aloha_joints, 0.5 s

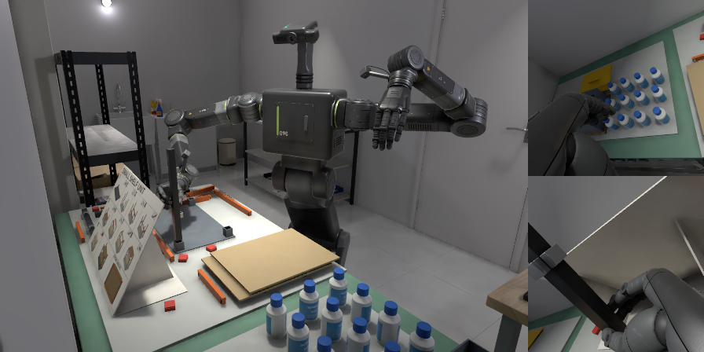R joints 58 70 -98 113 119 35 32, 481 -216 178, 49 85 -22, 87 -49 7, 15, tips 15 33 124, 24 64 127, 6 63 126, -10 40 61, -21 36 55. L joints 93 95 -52 131 95 -92 37, 298 370 406, 0 0 -100, -100 0 0, 96, tips 15 12 123, 21 -106 124, 4 -106 125, -13 -107 122, -28 -104 102. Torso joints 387. Base. Camera 1245 567 598, -82 -49 -30, -51 86 0
[1.627, 1.656, -0.901, 2.284, 1.658, -1.600, 0.640, 1.00, 0.015, 0.012, 0.123, 0.021, -0.106, 0.124, 0.004, -0.106, 0.125, -0.013, -0.107, 0.122, -0.028, -0.104, 0.102, 1.011, 1.220, -1.713, 1.971, 2.069, 0.606, 0.562, 0.15, 0.015, 0.033, 0.124, 0.024, 0.064, 0.127, 0.006, 0.063, 0.126, -0.010, 0.040, 0.061, -0.021, 0.036, 0.055, 0.387, 0.000, 0.000, 0.000]

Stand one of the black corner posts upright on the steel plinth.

[1.627, 1.656, -0.901, 2.284, 1.658, -1.600, 0.640, 1.00, 0.015, 0.012, 0.123, 0.021, -0.106, 0.124, 0.004, -0.106, 0.125, -0.013, -0.107, 0.122, -0.028, -0.104, 0.102, 0.997, 1.198, -1.720, 1.953, 2.093, 0.616, 0.530, 0.00, 0.017, 0.052, 0.117, 0.023, 0.058, 0.125, 0.005, 0.052, 0.120, -0.010, 0.040, 0.060, -0.020, 0.037, 0.055, 0.387, 0.000, 0.000, 0.000]
